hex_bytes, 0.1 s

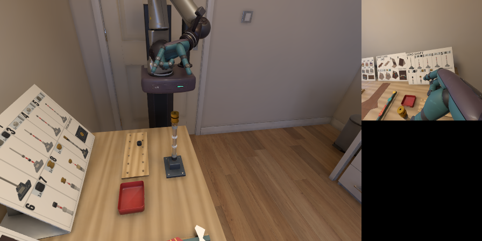R -25 195 602, 4 62 -79, -99 -7 -10, 72, tips 15 -12 123, 16 106 124, 6 44 74, -10 40 67, -21 39 60. Camera 533, 2 54 84, 100 -3 0

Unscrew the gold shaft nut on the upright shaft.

7CD81A8027E4807847401800800800800800800800800800800800800800800800
